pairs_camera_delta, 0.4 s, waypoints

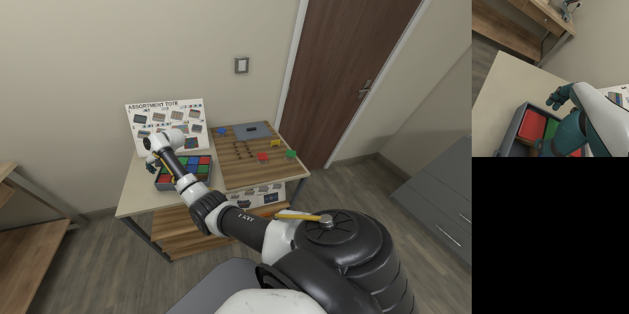R -345 66 729, -2 68 73, -99 -10 7, 58, tips 15 10 125, 24 84 126, 7 83 125, -10 40 66, -21 39 59. Base. Head -40 43. Camera 661, 1 -72 -69

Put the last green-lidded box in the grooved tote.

position x=+7 y=-1 z=+1 rotation rx=-0.2 ry=+0.8 rz=+0.6 grip=+6 thumb thumb_x=+0 thumb_y=-4 thumb_z=+0 index index_x=+0 index_y=+4 index_z=+0 middle middle_x=+0 middle_y=+4 middle_z=+0 ring ring_x=+0 ring_y=+0 ring_z=+0 little little_x=-1 little_y=+0 little_z=-1
